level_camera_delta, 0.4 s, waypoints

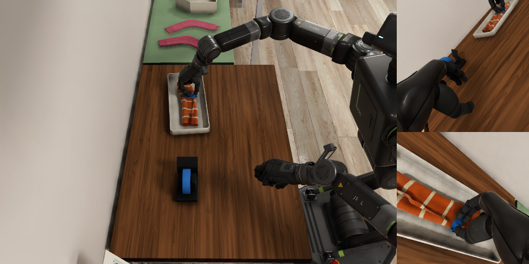R -39 1044 1178, 17 98 -1, -98 17 6, 12, tips 15 33 125, 24 61 125, 6 61 125, -10 40 66, -21 39 59. L 209 975 689, -23 96 14, 85 27 -46, 43, tips 15 -18 124, 24 -75 125, 6 -76 125, -10 -40 66, -22 -39 59. Base. Camera 1078, -1 74 68, 100 1 0

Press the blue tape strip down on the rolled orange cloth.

R496503500500500500501t500500500i500500500m500500500r500500500l499500500 L500500500500500500501t501500500i500500500m500501500r501500500l501500499 B500500500
